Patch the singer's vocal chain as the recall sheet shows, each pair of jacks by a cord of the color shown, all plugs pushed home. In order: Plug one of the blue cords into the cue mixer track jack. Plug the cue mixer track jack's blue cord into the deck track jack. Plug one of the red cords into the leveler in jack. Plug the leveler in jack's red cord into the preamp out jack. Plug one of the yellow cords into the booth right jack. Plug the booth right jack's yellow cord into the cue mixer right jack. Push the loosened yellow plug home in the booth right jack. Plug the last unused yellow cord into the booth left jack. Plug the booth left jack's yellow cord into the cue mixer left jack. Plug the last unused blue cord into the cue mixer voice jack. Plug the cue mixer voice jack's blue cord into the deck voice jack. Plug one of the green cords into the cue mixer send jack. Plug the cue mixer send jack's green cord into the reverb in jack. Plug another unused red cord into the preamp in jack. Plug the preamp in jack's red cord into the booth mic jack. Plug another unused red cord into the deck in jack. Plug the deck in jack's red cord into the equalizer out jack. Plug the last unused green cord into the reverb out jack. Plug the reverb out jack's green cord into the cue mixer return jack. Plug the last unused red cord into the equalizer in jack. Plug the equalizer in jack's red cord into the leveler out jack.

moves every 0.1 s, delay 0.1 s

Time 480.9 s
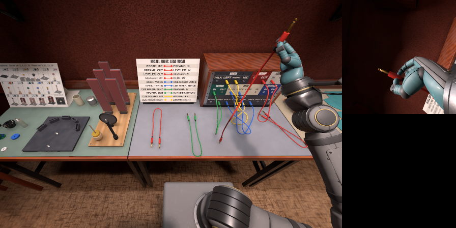C549 R566532337428440535544500590003t516527590i516547591m506538553e599604232 E500549

R528543535
R531547537
R532548537
R532549536
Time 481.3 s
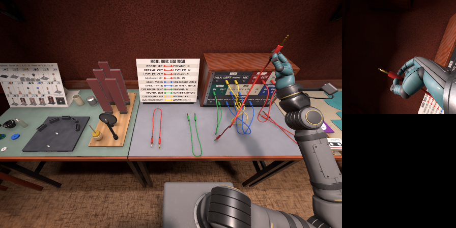C549 R575545347428440535544500590003t516527590i516547591m506538553e601616241 E500549

R532549535499501499500
R531547533497506493500
R530544531495513486500t501506498i501495498
R527539527493519479500t501507497i501494497
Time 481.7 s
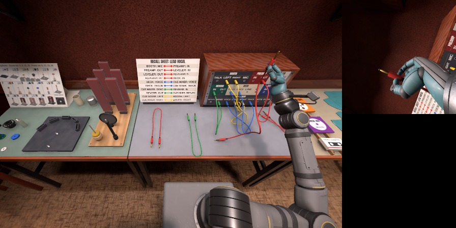C549 R585561358428441536545500589003t516527590i516547591m506538553e600627249 E500549

R524534523491523476500t501508496i501493496
R521529520489524474500t501509496i501492495
R519526518487525474500t501510496i501491495
R517524516485525474500t501511495i501490494
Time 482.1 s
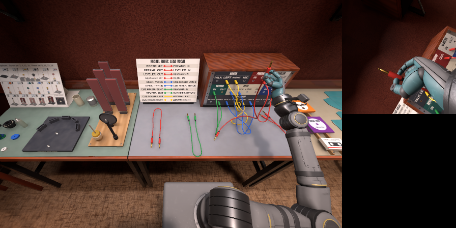C549 R594574367427464557563494577003t516528590i516547591m506538553e601622248 E500549

R516522516484525475500
R515522515483525476500
R514522515482525477500
R514521514481526478500
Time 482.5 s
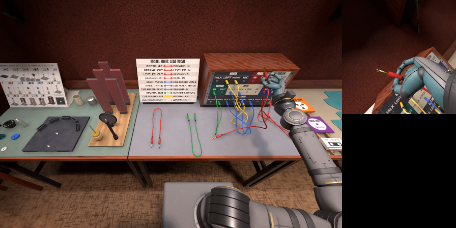C549 R600583373440495580579485559002t515528590i519547591m506538553e601602243 E500549

R514521515479526478500
R514521515478525479500
R514522515477525480500
R514521515476526482500
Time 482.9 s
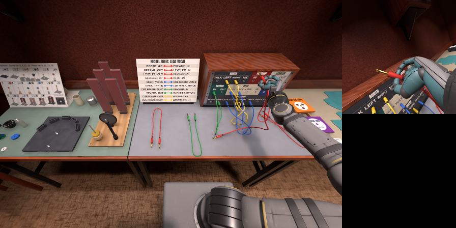C549 R606592378471530591589474537002t515528590i519547591m506538553e585565253 E500549

R515519515476526482500t503510495
R515515515476526483500
R515515516475526485500e465492550
R515519518474526487500
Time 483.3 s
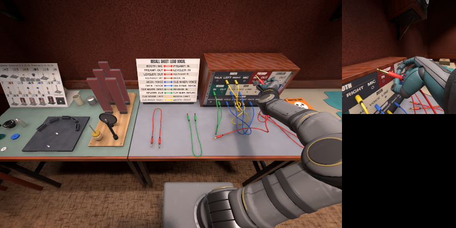C549 R612599382500553585591465522002t516528590i519547591m506538553e569554267 E500549

R515526520472526489500
R516533523471525491500
R515536524472524492500
R510529518479517495500
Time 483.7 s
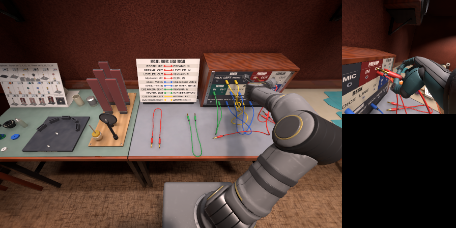C549 R619606387531571563589455506002t516528590i519547591m506538553e566558282 E500549

R504518511
Rt503509496i498491495
Rt502506498i498494497
Rt501504498i499495498
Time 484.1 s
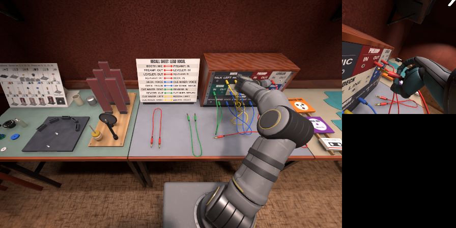C549 R622613391543580543588452501002t516528590i518547591m506538553e568567294 E500549

Ri500496498
hold
hold
hold
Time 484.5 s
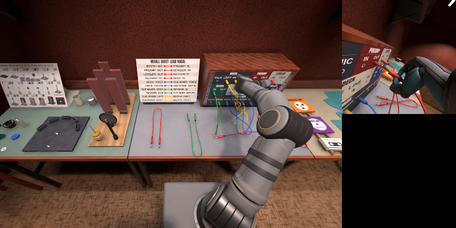C549 R622613391543580543588452501003t517527590i515547592m506538553e568567294 E500549

R500500500
R503505506499501500500
R508515516497503500500
R511521523496503500500
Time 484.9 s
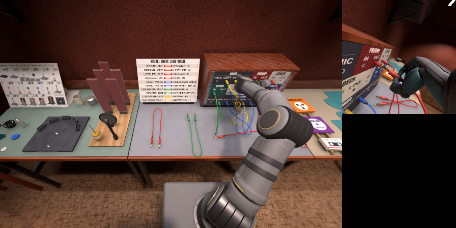C549 R622614391543580543588452501003t517527590i515547592m506538553e568567294 E500549

R509520525
R505513520t499506498i501494497
R502506515t499505498i501495497
R501502510
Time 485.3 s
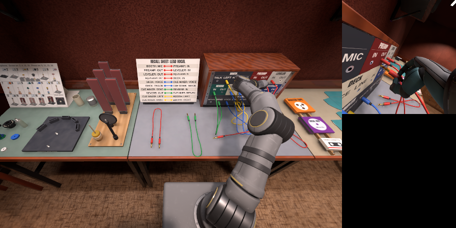C549 R625620398544581539588452501003t517527590i515547592m506538553e569577302 E500549

hold
R500499503
hold
hold
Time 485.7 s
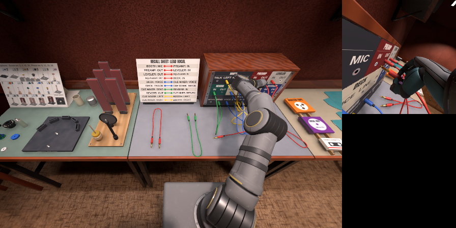C549 R625620401544581539588452501003t517527590i515547591m506538553e568580304 E500549

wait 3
R500499500
hold
hold
R500499500500498500500
R500499501500495500500
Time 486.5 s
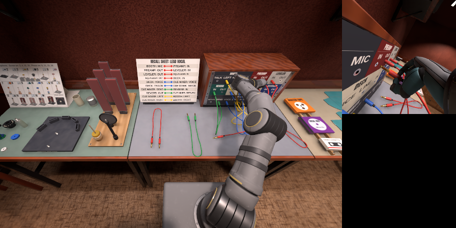C549 R625620401544581539588452501003t517527590i515547591m506538553e568580304 E500549

R501499501500493500500
R501499501500493500500
R501499502500495500500
R500499504
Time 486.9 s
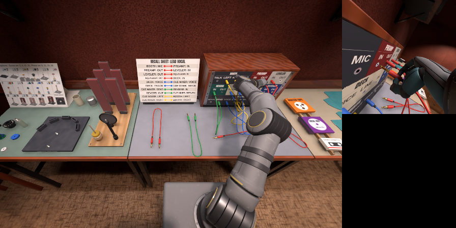C549 R625620402541581542588452507003t517527590i515547591m506538553e569579303 E500549

R500500505t499505498
R500500507
R500499507
R500499506
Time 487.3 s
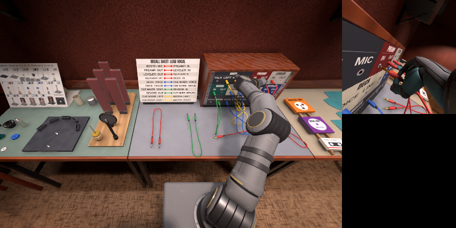C549 R625620403540581543588452508003t516527590i515547591m506538553e569579303 E500549

R500499504
R500499502501500500500
R500499501503498499500
R500499500506496499500
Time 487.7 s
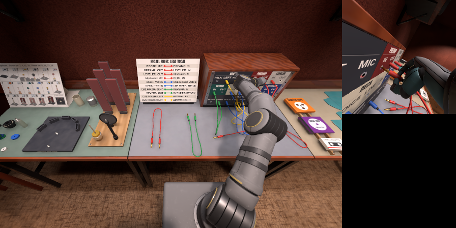C549 R625620405540581543587452508003t516527590i515547591m506538553e569581304 E500549

R501500500510494500500
R501500499512494500500
R500500499511494501500
R500500499509495500500
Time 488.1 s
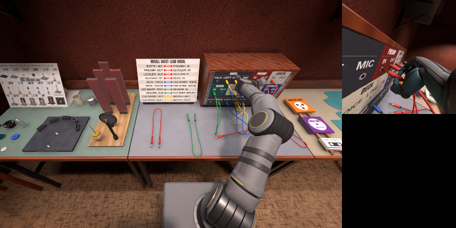C549 R625620405538575553587451508003t516527590i515547591m506538553e570578302 E500549

R500500500506496500500
R500500500
hold
hold
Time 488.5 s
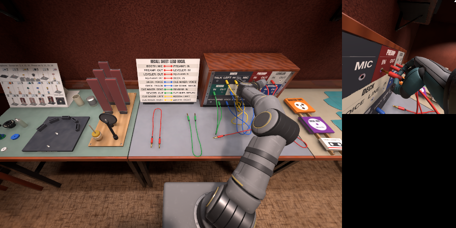C549 R625620405536572560586450508003t516527590i515547591m506538553e571576300 E500549

hold
Rt499508497i501492496
Rt499510495i502490494
R500499501
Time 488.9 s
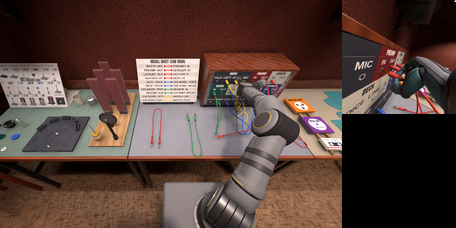C549 R625620405535572560586450508003t515528590i515547591m506538553e571576300 E500549

R500500502t500510495
R499500505t501512494i502488493
R499500508t501515493i502486491
R499499512t501516491i503484489
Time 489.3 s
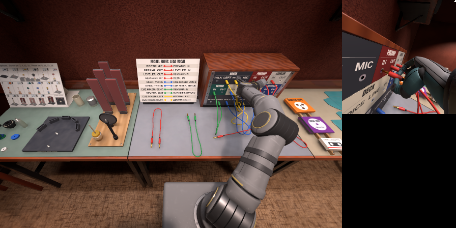C549 R625620407536572560586450508002t515528590i515547591m506538553e571578301 E500549

R499499515t502518490i504483488
R498500519t502520488i504481486
R498500522t504520488
R498501523
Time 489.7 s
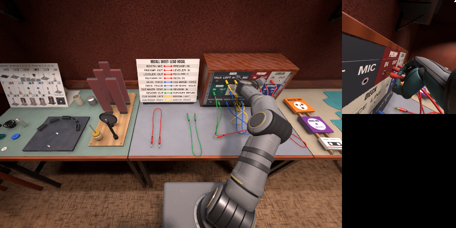C549 R626619410536572560587450507001t511529589i516547591m506538553e570580304 E500549

R498501523
R498501521
R498501516
R498500513
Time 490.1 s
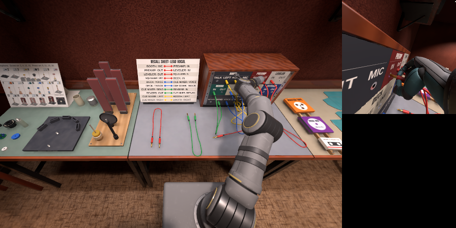C549 R626619414536572560586450507002t510528588i516546591m506538552e569585308 E500549

hold
hold
hold
hold
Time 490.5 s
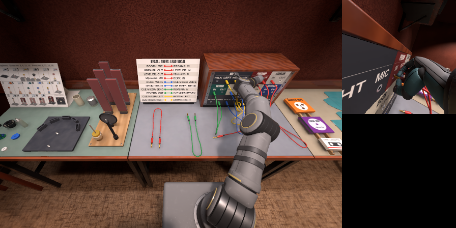C549 R625619415536571560586450508000t511529588i516545591m506538552e569587308 E500549

hold
hold
R500501503t506517493i503486490
R500501502t506515494i503488492
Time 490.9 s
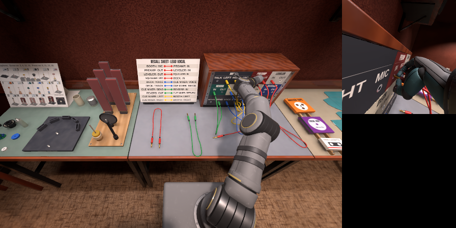C549 R625619415536571560586450508000t511529588i516545591m506538553e569587308 E500549

R501501501t505513495i502489493
R501501500t505512496i502490493
Rt505511496
Rt505510497i502491494
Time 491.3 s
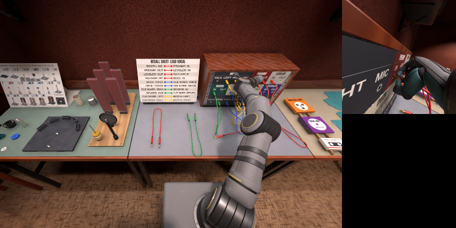C549 R625619415536571560586450508000t511529589i516546591m506538553e569586307 E500549

hold
Rt504509497i502492495
hold
hold
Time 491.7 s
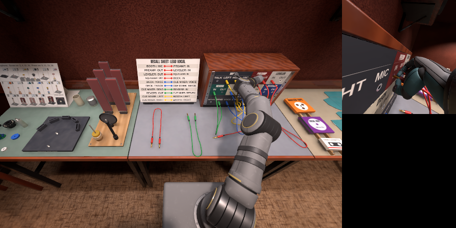C549 R625619414536572560586450508001t512529589i517546591m506538553e569586307 E500549

R500500501
R500499501t503509497
hold
R500498501
hold
R500498502
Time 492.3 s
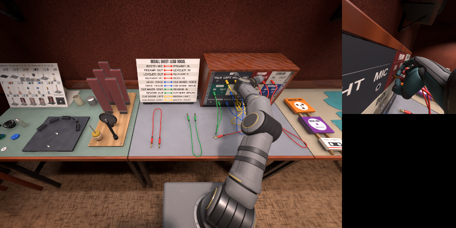C549 R625619414536572560586450508001t512529589i518546592m506538553e569585307 E500549

R500499503
R500499504
R500499505
R500500505
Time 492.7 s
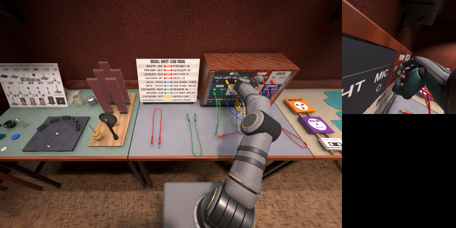C549 R625619415536572560586450508001t512528589i518545591m506538553e569586307 E500549

R501500505
hold
R501500504
hold
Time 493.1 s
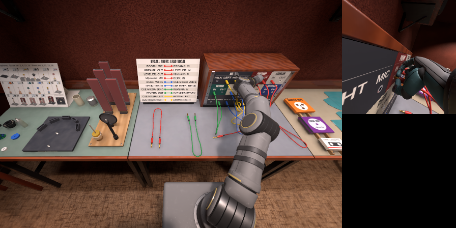C549 R625619415536572560586450508001t512528589i518545591m506538553e569587308 E500549

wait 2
R501500501t503507497i499495496
R501500500t501502499i500498499
R501500499t500499500i501500500
R501501498t500499500i501501500
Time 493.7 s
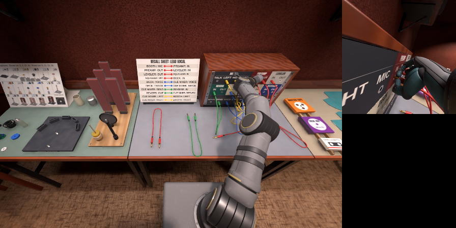C549 R625619415535572560586450508002t512528589i517545591m506538553e569587308 E500549

R501501495t500498500i500502500
R501502491t500497500i500503500
R502502484t500494501i500508500m500499502
R501501481t501495501i499509500m500499505
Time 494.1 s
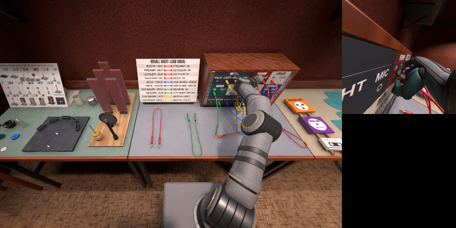C549 R625619414535572560586450508005t512525589i518547591m506538553e569585306 E500549

R500500484t502499501i498507500m500498506
R500499490t502502500i497503500m500499506
Rm500500505
Rt501501500i498499500
